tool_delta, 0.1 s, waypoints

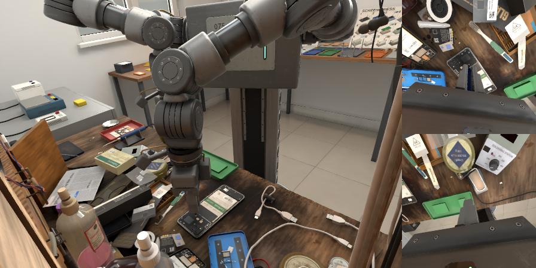R -107 333 635, 0 100 0, -68 0 73, 0. L -59 382 396, 0 100 -1, 8 1 100, 8. Base. Camera 425, -5 47 88, 99 11 0

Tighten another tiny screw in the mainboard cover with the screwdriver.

R500500500500500500500 L500500503499500536492 B500500500
